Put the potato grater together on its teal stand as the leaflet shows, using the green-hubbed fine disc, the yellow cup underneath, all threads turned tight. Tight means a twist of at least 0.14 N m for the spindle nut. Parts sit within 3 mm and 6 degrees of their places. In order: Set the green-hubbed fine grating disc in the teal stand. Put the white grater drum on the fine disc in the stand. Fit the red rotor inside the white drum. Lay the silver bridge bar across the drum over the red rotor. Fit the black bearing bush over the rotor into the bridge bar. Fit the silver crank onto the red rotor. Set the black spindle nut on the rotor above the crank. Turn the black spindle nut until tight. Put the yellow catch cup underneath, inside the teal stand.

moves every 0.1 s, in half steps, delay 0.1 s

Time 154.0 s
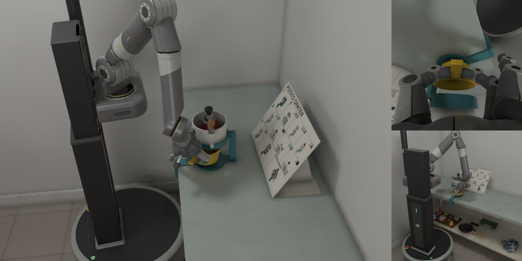C536 R493778590524589539416500554015t500478657i530599675m500516659r470595676e467623595

R506498508
R502498506i500497501
R500498502500500498500
hold
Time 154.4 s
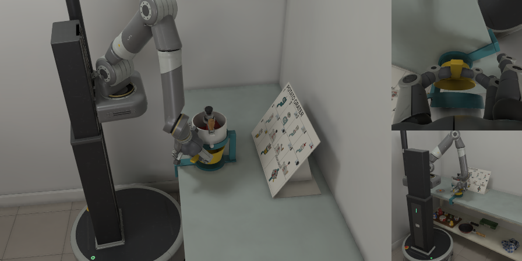C536 R494777592526589537418500557015t500478657i530597676m500516659r470595676e467622596

hold
R500500500
hold
R500500502
R500502504
R500506502
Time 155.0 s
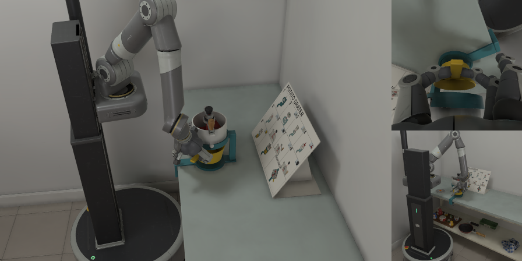C536 R494778592526589537418500557015t500478657i530595676m500516659r470595676e467622596

R500512500e502510484
R500518498
R498520498
R500516500
